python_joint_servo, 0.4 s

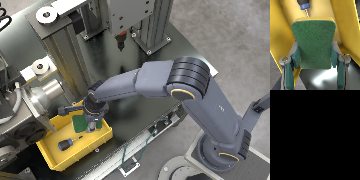R joints -14 30 3 113 24 26 -57, 517 162 118, 15 25 -96, 79 -61 -4, 50. Camera 265 276 1008, 20 -32 -93, -82 -58 3
arm.servo_j([-0.236, 0.532, 0.047, 1.971, 0.422, 0.455, -0.993])
arm.gripper.move(0.050)

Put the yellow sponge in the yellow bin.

arm.servo_j([-0.245, 0.721, 0.073, 1.913, 0.467, 0.335, -0.945])
arm.gripper.move(0.049)
